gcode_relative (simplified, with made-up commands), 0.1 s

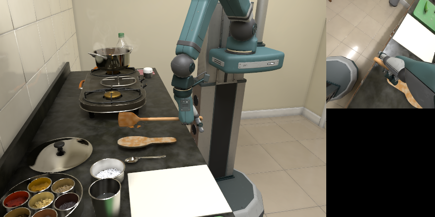R 301 -353 895, -60 21 -77, 74 -20 -64, 0, tips 64 96 79, 23 46 56, 5 45 54. Base. Camera 1101 -689 1343, -87 27 -41, 29 96 0

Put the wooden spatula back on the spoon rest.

G91 G1 X-0.2 Y0.1 Z-13.8
